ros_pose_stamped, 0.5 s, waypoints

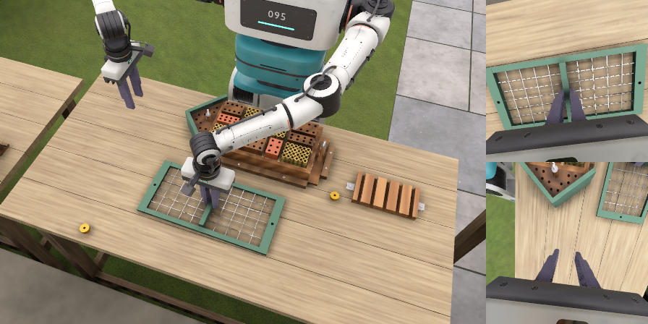R 360 -360 143, 0 1 -100, 100 0 0, 41. L 550 -50 21, 0 0 -100, -3 -100 0, 13. Base. Camera 1034 201 1029, -53 -17 -83, -32 95 1
right_pose: {position: {x: 0.3600, y: -0.3600, z: 0.1433}, orientation: {x: -0.709, y: -0.705, z: -0.003, w: 0.001}}
right_gripper: {position: 0.0409}
left_pose: {position: {x: 0.5500, y: -0.0497, z: 0.0212}, orientation: {x: -1.000, y: 0.013, z: -0.001, w: 0.000}}
left_gripper: {position: 0.0134}
base: {forward: 0.0000, left: 0.0000, turn_left: 0.000}

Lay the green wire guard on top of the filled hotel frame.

right_pose: {position: {x: 0.4209, y: -0.3568, z: 0.1306}, orientation: {x: -0.794, y: -0.607, z: -0.029, w: 0.021}}
right_gripper: {position: 0.0449}
left_pose: {position: {x: 0.5495, y: -0.0496, z: 0.0828}, orientation: {x: -1.000, y: 0.013, z: -0.002, w: 0.000}}
left_gripper: {position: 0.0003}
